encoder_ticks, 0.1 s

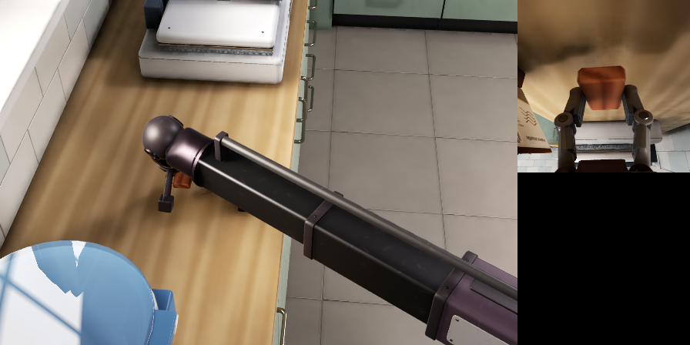R joints -58 189 194 -25 -76 61, 600 730 57, 48 -1 -88, 1 100 -1, 33. Torso joints 609. Camera -392 467 1057, 71 8 -70, 10 -99 -2
1388,189,194,1764,1183,2746,33,609

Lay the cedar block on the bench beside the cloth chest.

1386,189,194,1755,1186,2750,25,581
